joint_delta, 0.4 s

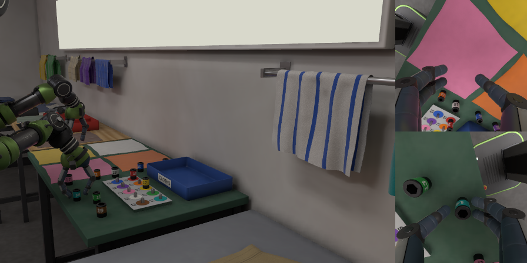R joints -46 -20 116 -35 -77 -118, 325 -57 32, 0 0 -100, -97 25 0, 34, tips 0 -26 146, 12 25 146, -12 25 146. L joints 2 -14 129 -19 -80 -153, 416 268 134, 0 0 -100, 85 53 0, 45, tips 0 32 145, 12 -30 147, -12 -30 147. Torso joints 717. Base. Camera 41 -1241 487, 53 82 -21, 84 -54 0

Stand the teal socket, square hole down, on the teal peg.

R500500500500500500487t500508500i500494500m500494500 L500500500500500500501t500500500i500500500m500500500 B500500500
